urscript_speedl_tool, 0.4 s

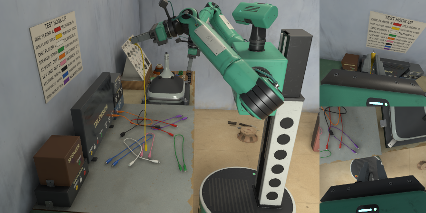R 161 539 1591, -15 99 1, 11 0 99, 22. L -96 244 1046, -94 31 11, 11 0 99, 11. Base. Camera 809, -1 44 90, 100 2 0

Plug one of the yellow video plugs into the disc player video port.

speedl(in_tool([0.000, -0.001, 0.000, -0.01, 0.00, 0.00]), a=5) # right
rq_move(203) # right
speedl(in_tool([-0.124, -0.228, 0.082, -0.01, -0.24, 0.02]), a=5) # left
rq_move(255) # left
set_base([0.000, 0.000, 0.000])
